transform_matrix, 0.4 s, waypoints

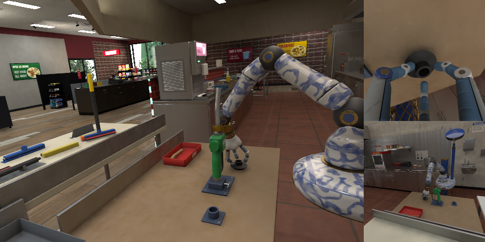R 467 -204 45, -21 -28 -94, -56 -76 35, 47, tips 0 -31 147, 27 16 147, -29 16 147. Base. Camera 280 871 527, 40 -89 -24, -92 -39 -8
matrix: 0.804 -0.556 -0.210 0.467 -0.595 -0.755 -0.275 -0.204 -0.006 0.346 -0.938 0.045; gripper: 0.047; thumb: 0.000 -0.031 0.147; index: 0.027 0.016 0.147; middle: -0.029 0.016 0.147
base: 0.000 0.000 0.000

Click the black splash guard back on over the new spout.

matrix: 0.804 -0.556 -0.209 0.467 -0.594 -0.756 -0.276 -0.204 -0.004 0.346 -0.938 0.038; gripper: 0.033; thumb: 0.000 -0.023 0.147; index: 0.019 0.012 0.147; middle: -0.022 0.013 0.147
